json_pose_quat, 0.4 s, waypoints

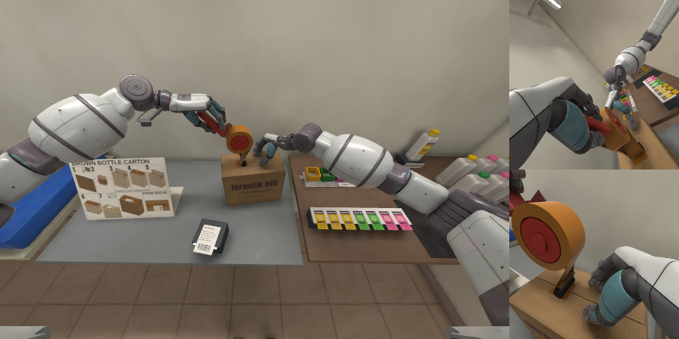R 712 -24 1013, -8 49 -87, 95 29 8, 39, tips 21 29 154, 34 88 155, 9 89 154. L 685 139 1194, 22 -47 -85, -11 86 -50, 16, tips 22 -36 154, 35 -73 154, 9 -71 153. Base. Head 0 46. Camera 128 0 1534, 70 0 -72, 0 -100 0
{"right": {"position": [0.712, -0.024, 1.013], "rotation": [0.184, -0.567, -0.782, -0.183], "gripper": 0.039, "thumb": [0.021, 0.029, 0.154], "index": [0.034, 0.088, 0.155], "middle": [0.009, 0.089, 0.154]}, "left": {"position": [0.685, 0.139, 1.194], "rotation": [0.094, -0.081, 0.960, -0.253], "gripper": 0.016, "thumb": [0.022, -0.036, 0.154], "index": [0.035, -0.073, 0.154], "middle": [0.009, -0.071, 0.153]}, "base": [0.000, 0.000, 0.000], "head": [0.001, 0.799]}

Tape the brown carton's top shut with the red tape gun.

{"right": {"position": [0.710, -0.024, 1.000], "rotation": [0.190, -0.569, -0.781, -0.175], "gripper": 0.044, "thumb": [0.018, 0.024, 0.154], "middle": [0.009, 0.088, 0.155]}, "left": {"position": [0.682, 0.188, 1.180], "rotation": [0.088, -0.081, 0.964, -0.237], "gripper": 0.001, "thumb": [0.030, -0.067, 0.143], "index": [0.031, -0.055, 0.147], "middle": [0.008, -0.063, 0.151]}, "head": [0.004, 0.800]}
